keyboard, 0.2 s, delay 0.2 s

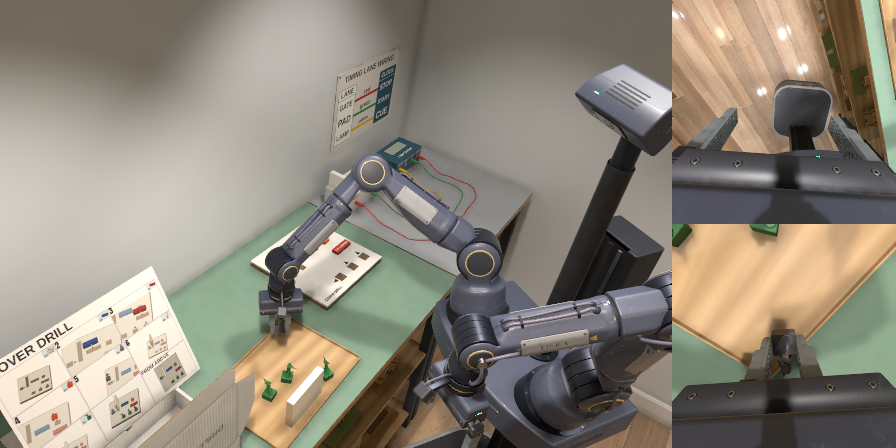R -39 1181 1097, 1 100 -1, -98 0 -18, 27. L 292 915 641, 0 100 0, -42 0 91, 110. Base. Camera 1236, 6 60 80, 100 -10 0

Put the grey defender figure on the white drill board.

R> d4 r5 w49 i1 e10 x27
